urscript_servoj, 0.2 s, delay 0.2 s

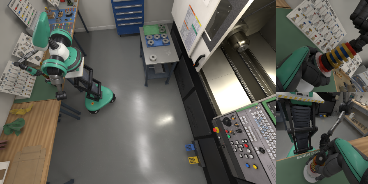R joints 70 10 -76 57 105 -106 -81, 404 -22 208, -24 -26 -93, -74 67 0, 24, tips 15 20 124, 15 74 125, 6 44 74, -10 40 66, -22 39 60. L joints 14 32 -70 86 76 31 50, 405 -35 86, 31 -95 -3, -95 -31 9, 64, tips 15 -10 124, 21 -88 125, 4 -90 125, -13 -93 121, -28 -91 108. Torso joints 431. Base. Camera -684 943 1361, -4 -43 -90, -99 13 -2
servoj([1.2137, 0.1707, -1.3209, 0.9899, 1.8366, -1.8557, -1.4138]) # right
rq_move(191) # right
set_thumb([0.015, 0.020, 0.124]) # right
set_index([0.015, 0.074, 0.125]) # right
set_middle([0.006, 0.044, 0.074]) # right
set_ring([-0.010, 0.040, 0.066]) # right
set_little([-0.022, 0.039, 0.060]) # right
servoj([0.2505, 0.5546, -1.2155, 1.5084, 1.3276, 0.5470, 0.8776]) # left
rq_move(85) # left
set_thumb([0.015, -0.010, 0.124]) # left
set_index([0.021, -0.088, 0.125]) # left
set_middle([0.004, -0.090, 0.125]) # left
set_ring([-0.013, -0.093, 0.121]) # left
set_little([-0.028, -0.091, 0.108]) # left
set_torso([0.431])
set_base([0.000, 0.000, 0.0000])

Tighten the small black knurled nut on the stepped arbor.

servoj([1.2103, 0.1916, -1.3121, 1.0274, 1.8336, -1.8332, -1.3918]) # right
rq_move(207) # right
set_thumb([0.015, 0.024, 0.124]) # right
set_index([0.015, 0.070, 0.125]) # right
set_ring([-0.010, 0.040, 0.065]) # right
set_little([-0.021, 0.039, 0.060]) # right
servoj([0.2475, 0.5575, -1.2084, 1.5150, 1.3409, 0.5354, 0.8663]) # left
rq_move(124) # left
set_thumb([0.019, -0.026, 0.122]) # left
set_index([0.021, -0.082, 0.126]) # left
set_middle([0.004, -0.087, 0.125]) # left
set_ring([-0.013, -0.089, 0.121]) # left
set_little([-0.026, -0.093, 0.108]) # left
set_base([0.000, 0.000, 0.0001])
